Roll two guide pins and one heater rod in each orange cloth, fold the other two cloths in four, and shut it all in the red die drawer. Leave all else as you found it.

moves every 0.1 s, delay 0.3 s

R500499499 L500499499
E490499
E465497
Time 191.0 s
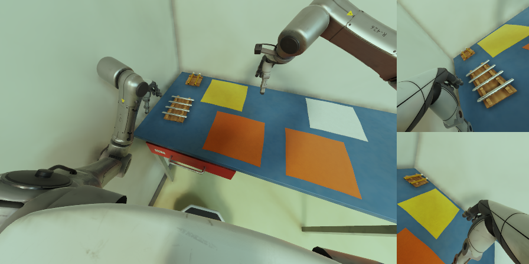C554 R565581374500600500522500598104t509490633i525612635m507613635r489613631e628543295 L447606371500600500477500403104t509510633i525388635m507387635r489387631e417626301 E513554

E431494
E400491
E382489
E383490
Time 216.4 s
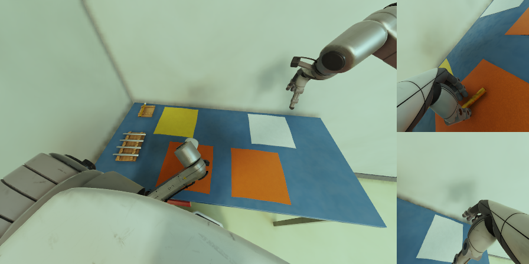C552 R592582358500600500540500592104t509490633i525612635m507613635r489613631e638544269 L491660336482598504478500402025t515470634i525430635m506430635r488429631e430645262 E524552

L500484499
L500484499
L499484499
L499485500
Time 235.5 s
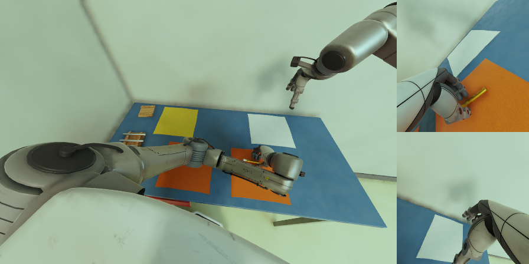C552 R592582358500600500540500592104t509490633i525612635m507613635r489613631e637544269 L578660324484599503481500402024t515470634i525430635m507430635r489429631e494616313 E524552

Le513458525
L499498499e515455521
Le517453517
Le519450513
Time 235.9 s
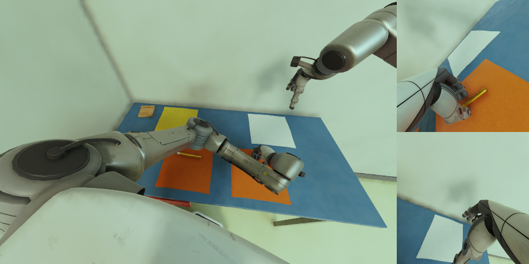C552 R592581358500600500540500592104t509490633i525612635m507613635r489613631e637544268 L578660324484599503481500402024t515470634i525430635m507430635r489429631e499597328 E524552

Le521451507
L499491500e515463504
L499483499e506478504
L498480500
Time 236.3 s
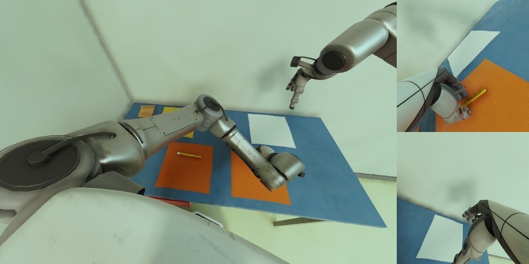C552 R592582358500600500540500592104t509490633i525612635m507613635r489613631e637544268 L578660324484599503482500402024t515470634i525430635m507430635r489429631e505582333 E524552

L496479501500500499500
L482478506500499498500
L464477512500498498500e470484525
L453481515499498497500
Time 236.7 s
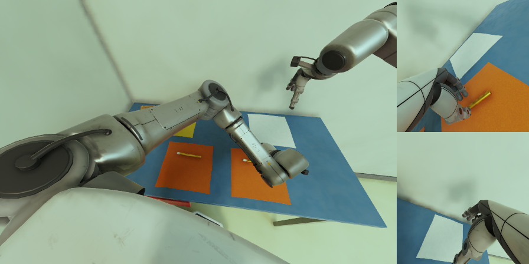C552 R592581358500600500540500592104t509490633i525612635m507613635r489613631e637544268 L578654325484599503482500402024t515470634i525430635m507430635r489429631e508570335 E524552

L448487515499498497500
L448493514e455492523
L450496512500499499500e457492519
L451497511500499499500e455496516
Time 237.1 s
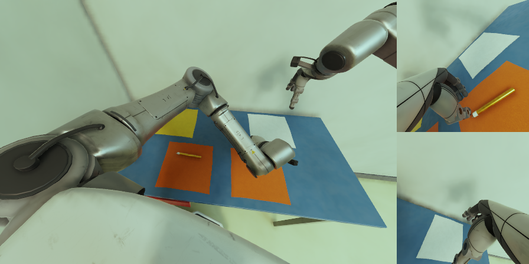C552 R592582358500600500540500592104t509490633i525612635m507613635r489613631e637544268 L563645329488599502484500401024t515470634i525430635m507430635r489429631e496564345 E524552

L450498511499499499500e452496514
L449498511499499499500e450494512
L449499511500499499500e451493509
L449498511500499498500e448493506
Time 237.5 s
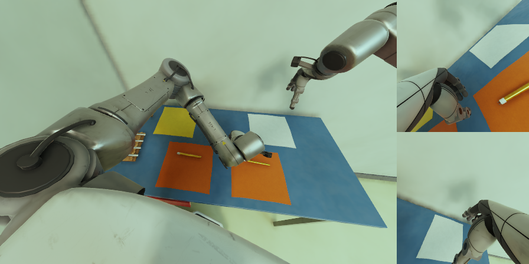C552 R592582358500600500540500592104t509490633i525612635m507613635r489613631e638544268 L540643335491600502486500401024t515470634i525430635m507430635r489429631e471561355 E524552

L449498510e444498502
L449499508499499499500
L449499508500499499500
L448499508500499499500
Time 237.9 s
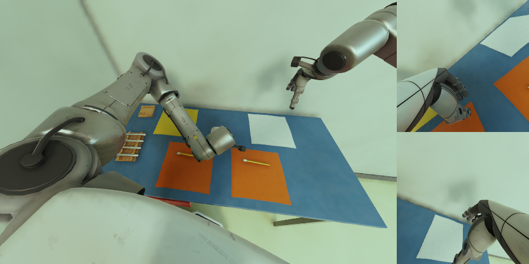C552 R592582358500600500540500592104t509490633i525612635m507613635r489613631e638544268 L521643339494600501487500401024t515470634i525430635m507430635r489429631e455559357 E524552

L448499507500499498500e442487488
L448499505500499498500
L450499504e450478483
L456500503500499499500e479455493
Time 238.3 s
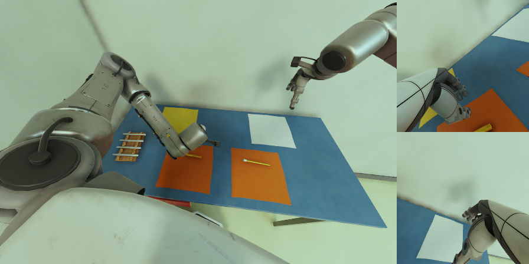C552 R592582358500600500540500592104t509490633i525612635m507613635r489613631e638544268 L499642343496600501488500401024t515470634i525430635m507430635r489429631e430558355 E524552

L463500502500499499500e497448499
L466499501499499499500e490464492
L461498500e472476483
L452500497499499500500e455489471
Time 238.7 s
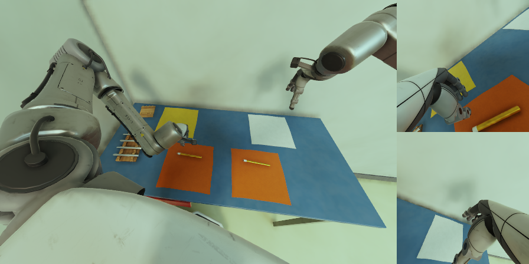C552 R592581358500600500540500592104t509490633i525612635m507613635r489613631e639543268 L480643345499600501489501401024t515470634i525430635m507430635r489429631e412546349 E524552

L447500494500498500500e443496461
L444500490500498500500e438500449
L444500488e441496442
L446500487500499500500e450492440
